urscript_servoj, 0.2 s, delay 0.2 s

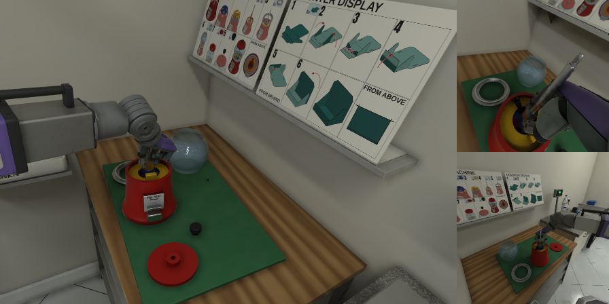R joints 15 87 94 24 -59 -17, 702 -80 177, -7 26 -96, 100 0 -7, 18, tips 15 30 121, 24 62 123, 6 63 122, -8 28 67, -17 30 58. Torso joints 706. Base. Camera 203 -587 646, 76 40 -51, 52 -84 12
servoj([0.2602, 1.5150, 0.094, 0.4132, -1.0224, -0.2931])
rq_move(207)
set_thumb([0.015, 0.030, 0.121])
set_index([0.024, 0.062, 0.123])
set_middle([0.006, 0.063, 0.122])
set_ring([-0.008, 0.028, 0.067])
set_little([-0.017, 0.030, 0.058])
set_torso([0.706])
set_base([0.000, 0.000, 0.0000])

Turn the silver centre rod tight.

servoj([0.0992, 1.5106, 0.059, -0.2679, -0.9303, 0.9065])
rq_move(248)
set_thumb([0.017, 0.045, 0.116])
set_index([0.023, 0.054, 0.121])
set_middle([0.006, 0.057, 0.120])
set_ring([-0.008, 0.029, 0.062])
set_little([-0.016, 0.031, 0.057])
